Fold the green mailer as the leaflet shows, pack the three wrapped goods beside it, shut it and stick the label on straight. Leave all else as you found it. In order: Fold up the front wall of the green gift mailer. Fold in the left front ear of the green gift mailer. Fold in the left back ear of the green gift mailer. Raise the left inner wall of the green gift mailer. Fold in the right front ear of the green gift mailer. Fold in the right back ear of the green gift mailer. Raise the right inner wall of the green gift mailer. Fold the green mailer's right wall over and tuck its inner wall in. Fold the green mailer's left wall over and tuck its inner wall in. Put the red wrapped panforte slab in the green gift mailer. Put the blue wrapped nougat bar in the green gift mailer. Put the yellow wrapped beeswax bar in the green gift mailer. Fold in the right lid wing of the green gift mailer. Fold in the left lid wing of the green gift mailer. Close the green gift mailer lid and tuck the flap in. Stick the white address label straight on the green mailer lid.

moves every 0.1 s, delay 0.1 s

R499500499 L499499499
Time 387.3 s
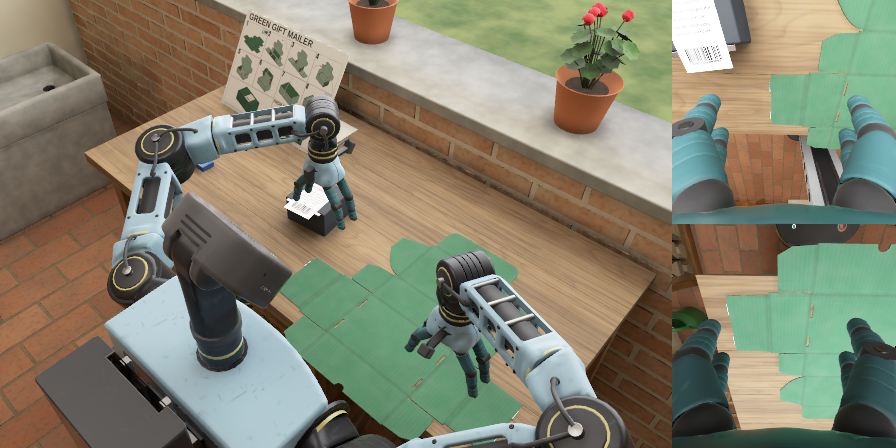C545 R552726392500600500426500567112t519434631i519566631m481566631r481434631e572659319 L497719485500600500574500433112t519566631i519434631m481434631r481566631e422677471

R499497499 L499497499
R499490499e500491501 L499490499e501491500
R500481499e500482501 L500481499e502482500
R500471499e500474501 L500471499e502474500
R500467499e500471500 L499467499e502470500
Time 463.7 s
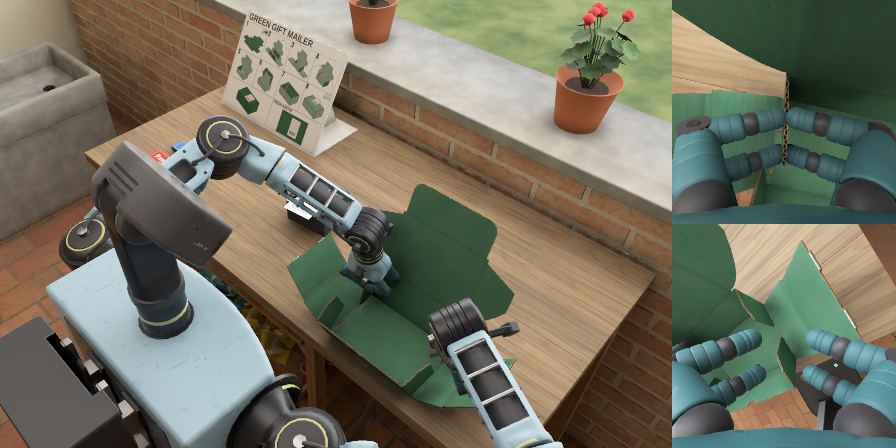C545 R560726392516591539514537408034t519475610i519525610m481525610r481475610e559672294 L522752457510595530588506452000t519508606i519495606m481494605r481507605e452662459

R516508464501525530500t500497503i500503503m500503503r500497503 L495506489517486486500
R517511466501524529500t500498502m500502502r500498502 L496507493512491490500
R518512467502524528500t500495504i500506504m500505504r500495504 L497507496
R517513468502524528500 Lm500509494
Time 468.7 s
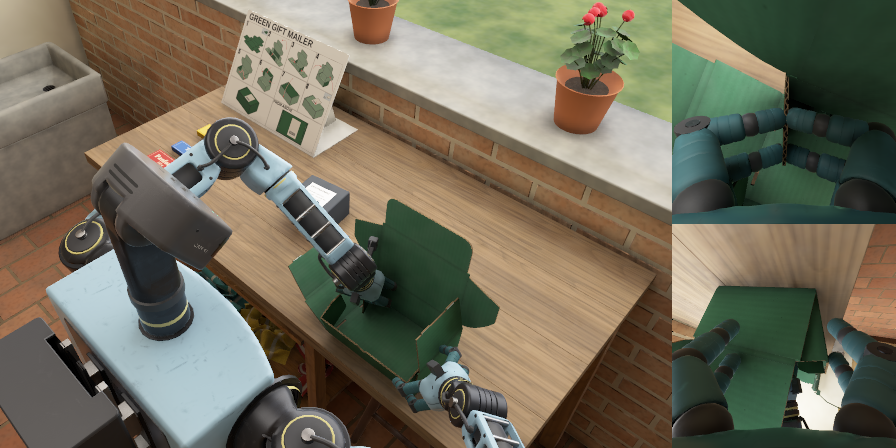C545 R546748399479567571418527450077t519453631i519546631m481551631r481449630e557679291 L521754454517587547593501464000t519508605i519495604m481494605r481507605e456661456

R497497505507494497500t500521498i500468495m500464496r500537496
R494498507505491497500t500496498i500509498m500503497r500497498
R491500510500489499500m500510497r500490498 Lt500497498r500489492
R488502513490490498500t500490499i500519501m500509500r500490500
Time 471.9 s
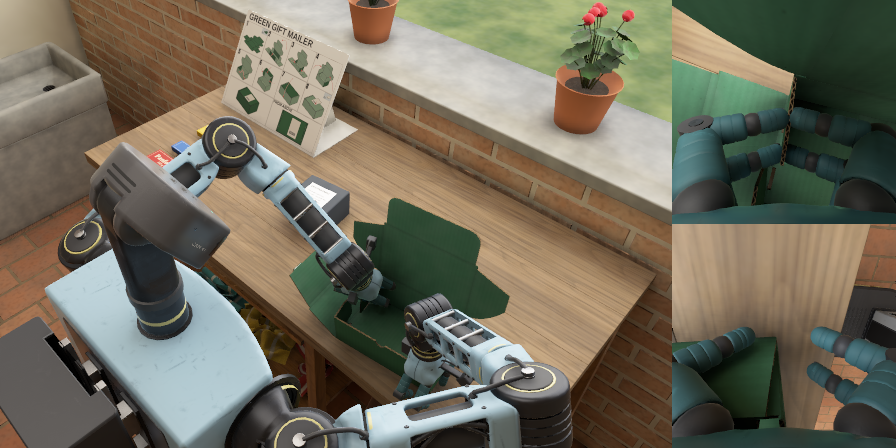C545 R547764398507600495437501422044t519469614i519529614m481529613r481469615e564671337 L520754455518587547593501463000t519510605i519496604m481493606r481506605e456661456

R501516494 Li500505495r500490492
R501514494t500496499r500490500
hold
Rr500491500
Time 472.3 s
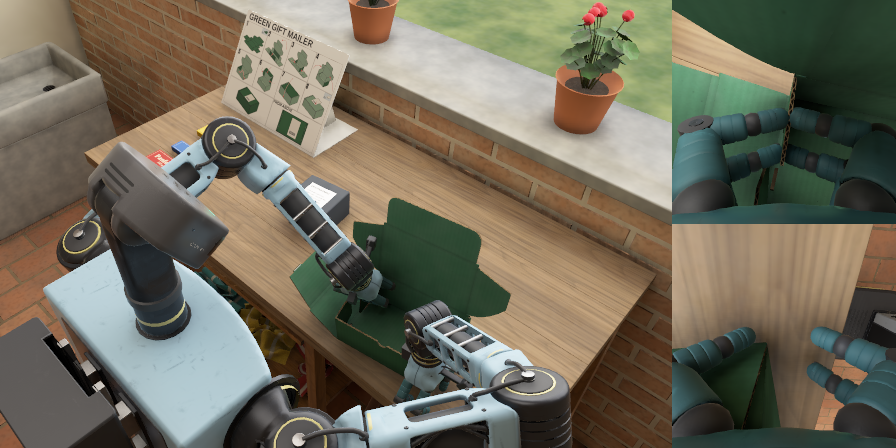C545 R547765397507600497438502422043t519470614i519529614m481529613r481468615e564672337 L520754455518587547593501463000t519510605i519496604m481493605r481506605e456661456

Rr500491499
Rt500496499r500492499
hold
R500510495499500503500r500493499
R499504496501498505500r500493498
R498499497502495507500r500494498
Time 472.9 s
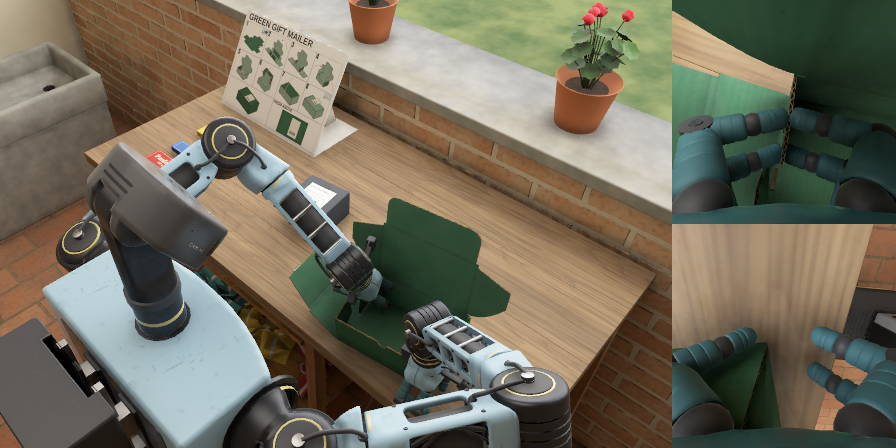C545 R547765397506600498438502421042t519471613i519529614m481529613r481469615e564672336 L520754455517587547593501463000t519510605i519496604m481493605r481506605e456661456

R498493497504494508500
R500491502504494508500t500498500r500494498 Li500505496m500511491r500491493
R505493510t500499500r500499499
R509496518
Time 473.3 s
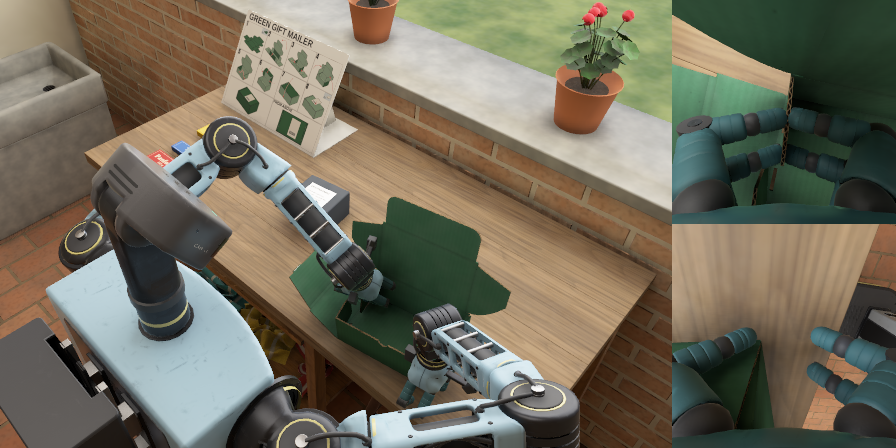C545 R548763398498600501444500417042t519471613i519529614m481529613r481471613e565672332 L520754455517587547593501463000t519509605i519495605m481493605r481506605e455661456

R513499522t500500501r500499500 L498502503
R515501517499500498500t500499500r500499500
R515501507497500495500t500500501r500500499
R514501496495500492500t500500499r500501500
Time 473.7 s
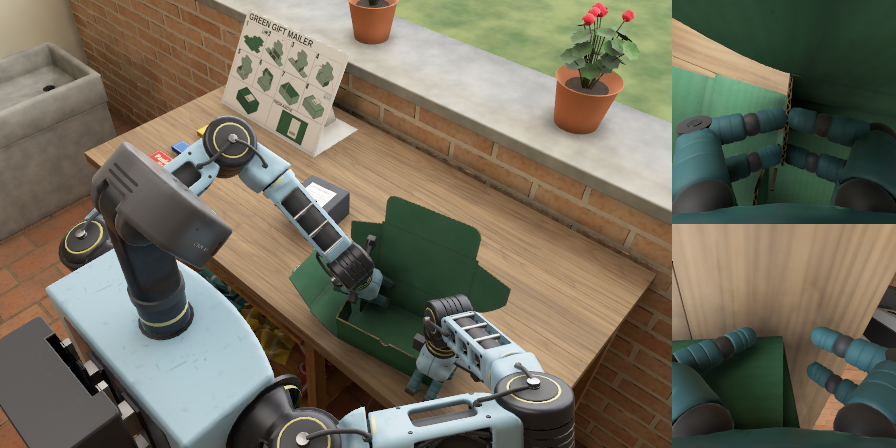C545 R552764403500600500444500417043t519470614i519529614m481529613r481471613e564673336 L520754455517587547593501464000t519509605i519495605m481493605r481506605e455661456

R513501489494500490500r500500501
R511503487494501491500r500500501
R507508487496501495500
R504513489498501499500t500499501r500501500
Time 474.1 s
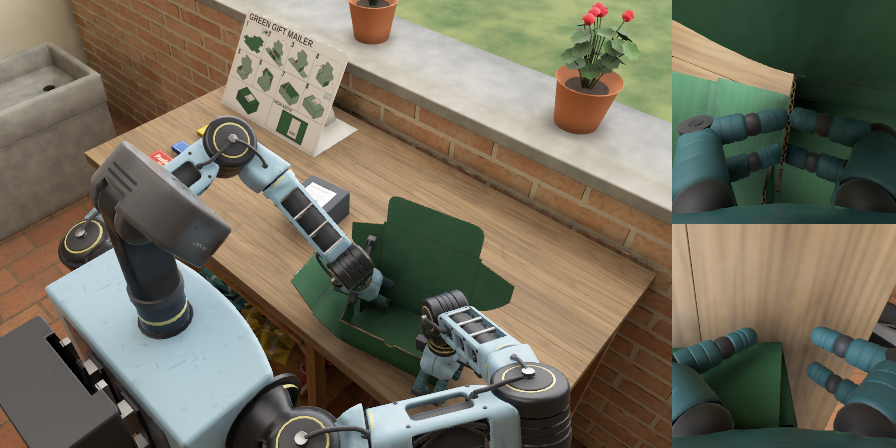C545 R555764401508600495445500417042t519471613i519529614m481529613r481470614e564672338 L520754455517587547593501463000t519510605i519496604m481493605r481506605e456661456

R502517491500502501500r500501499
R502516493501502502500
hold
hold
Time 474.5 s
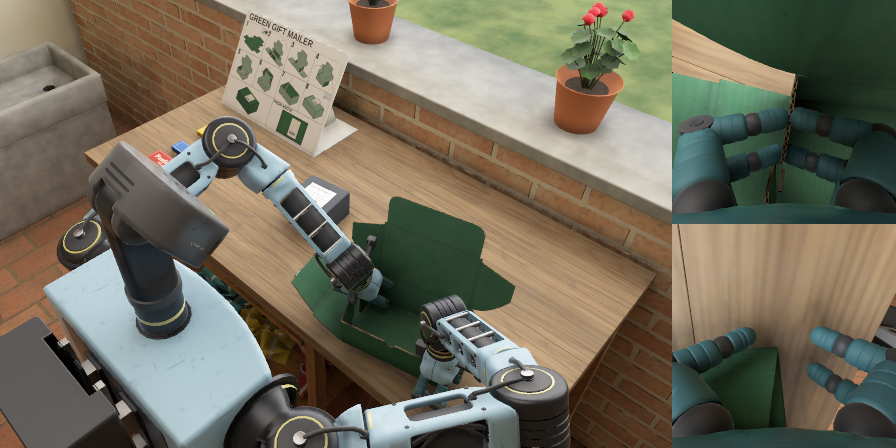C545 R555765401508600497445502417043t519470614i519529614m481529613r481471613e564673337 L520754455518587547593502462000t519511606i519496604m481493605r481506605e456661456

hold
hold
R500508495500500504500e500502499 Lt500493496r500491494
R497502496501498507500
R495497498502496509500r500499501
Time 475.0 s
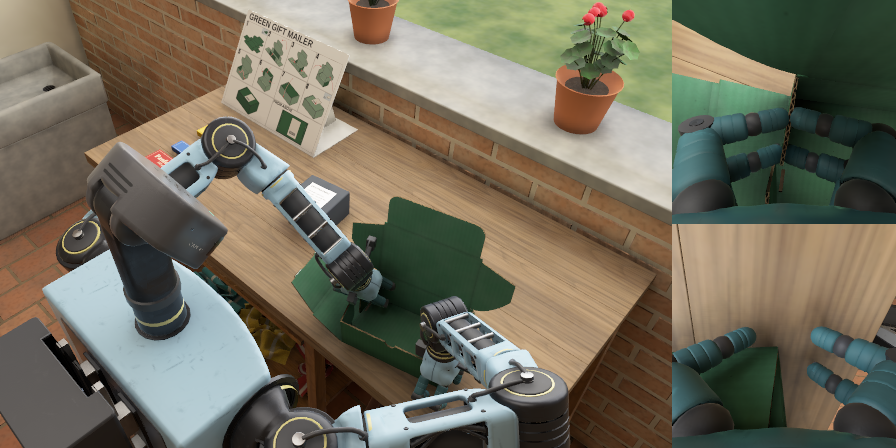C545 R555765401506600498446502416043t519470614i519529614m481529613r481471613e564672337 L520754455518587547593502462000t519510605i519496605m481493605r481506605e456661456

R494492500503495509500
R497492506504496507500
R502494512
R506498517
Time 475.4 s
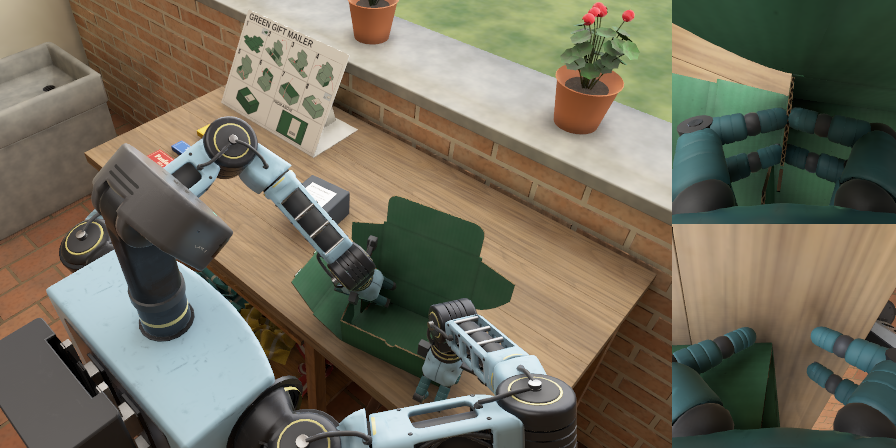C545 R554764401499600501450500414043t519470614i519529614m481529613r481470614e564672334 L520754455517587547593502463000t519509605i519495605m481493605r481506605e455661456

R509500517500500500500
R512501509498500497500
R515502498496500493500
R515502490495500491500
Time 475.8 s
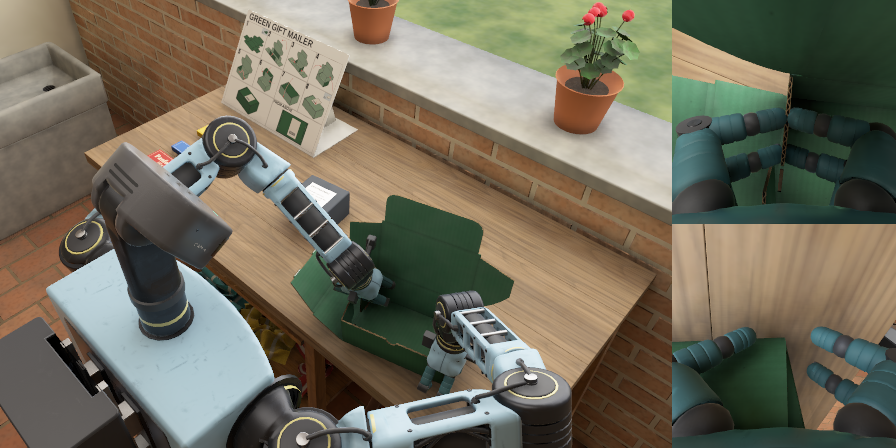C545 R557764405499600500450500413043t519470614i519529614m481529613r481470614e564673338 L520754455517587547593501464000t519509605i519495605m481493605r481506605e455661456

R515501487494500490500
R511505487496501493500
R508510488498502497500
R504515490500502500500r500501499
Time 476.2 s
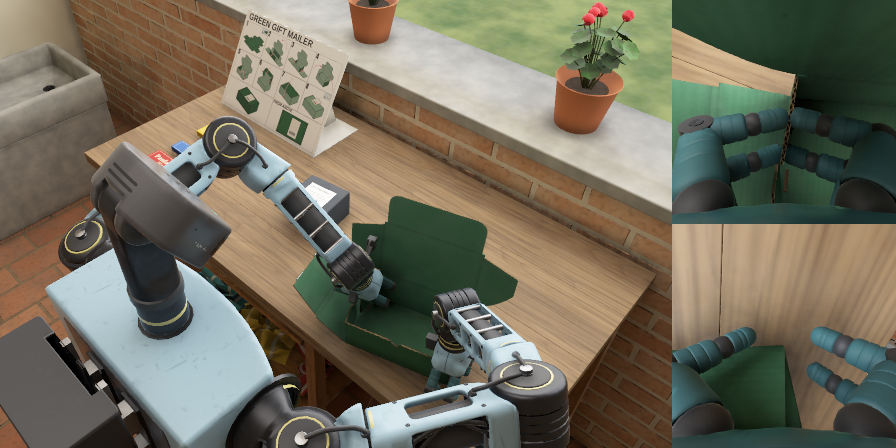C545 R560764403508600495452500412043t519470614i519529614m481529613r481470614e563672339 L520754455517587547593502462000t519511606i519497604m481493605r481506605e456661456

R502517492501502502500
R502515493r500501499
hold
R502513493
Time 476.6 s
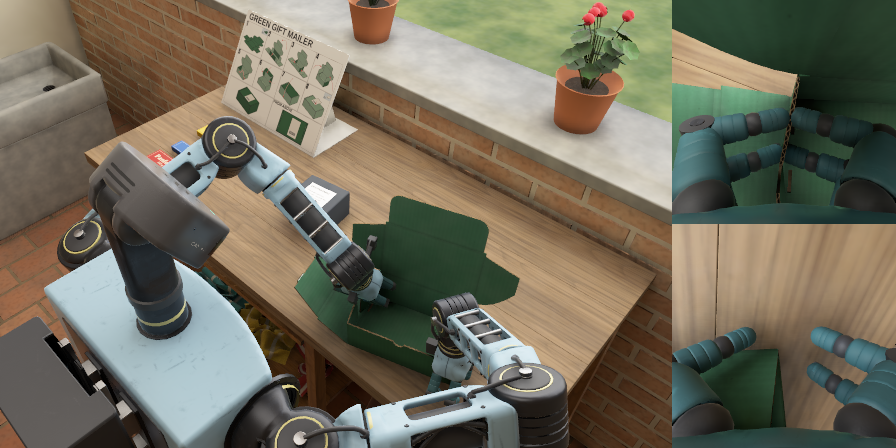C545 R561765403508600497452502412043t519470614i519529614m481529613r481471613e564673338 L520754455518587547592502462000t519511606i519497605m481493605r481506605e456661456

hold
L498503504
hold
hold
